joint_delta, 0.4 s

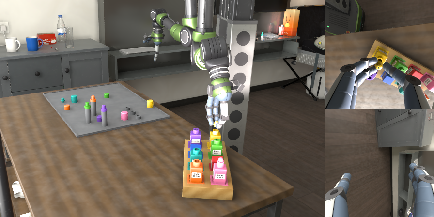R joints 66 -17 125 0 -109 0, 224 -539 120, 26 -58 -77, 31 -71 63, 126, tips 0 -75 146, 12 74 147, -12 74 147. L joints 82 -6 117 -12 -76 -161, 118 604 121, 2 -6 -100, -20 98 -6, 11, tips 0 15 145, 12 -13 146, -12 -12 146. Torso joints 677. Base. Camera 430 1627 574, -12 -92 -36, -99 12 2

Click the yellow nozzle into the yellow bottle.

L497500483493511504489t500495498i500505498m500504499 B500500500
